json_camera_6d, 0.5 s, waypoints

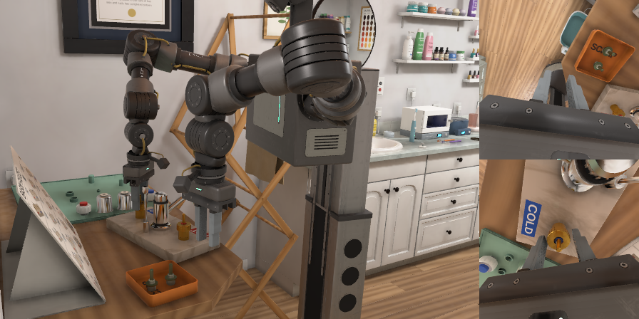R -292 128 1396, -3 97 24, -22 23 -95, 45. L -65 157 964, -3 97 24, -71 -19 68, 28. Base. Camera 550, 3 -97 -24
{"right": {"position": [-0.292, 0.128, 1.396], "rotation": [0.975, 0.085, -0.207, -0.222, 0.229, -0.948], "gripper": 0.045}, "left": {"position": [-0.065, 0.157, 0.964], "rotation": [-0.706, 0.150, -0.692, -0.707, -0.195, 0.679], "gripper": 0.028}, "base": [0.000, 0.000, 0.000]}

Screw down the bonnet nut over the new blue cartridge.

{"right": {"position": [-0.292, 0.127, 1.397], "rotation": [0.974, 0.085, -0.211, -0.226, 0.229, -0.947], "gripper": 0.026}, "left": {"position": [-0.065, 0.157, 0.965], "rotation": [-0.706, 0.148, -0.693, -0.708, -0.199, 0.678], "gripper": 0.028}, "base": [0.000, 0.000, 0.000]}
